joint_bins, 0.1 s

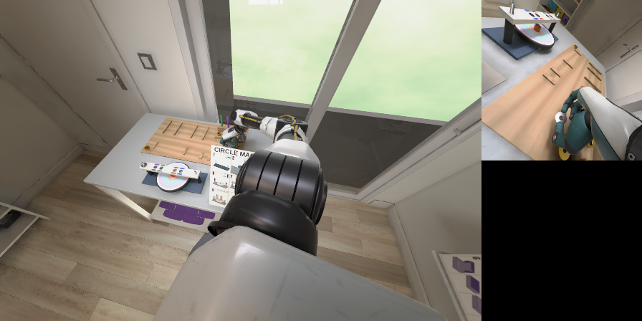R joints -7 62 61 102 -47 -61, 323 -626 845, 0 0 -100, 96 28 0, 10, tips 18 29 107, 18 63 108, 6 44 66, -10 40 59, -21 40 54. Torso joints 455. Base. Head -67 53. Camera 19 -76 1549, 23 -55 -80, -92 -39 0

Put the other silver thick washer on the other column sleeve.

139 125 132 109 124 150 0 128 128 128 128 128 128 128 128 128 128 128 128 128 128 128 128 128 128 128 128 128
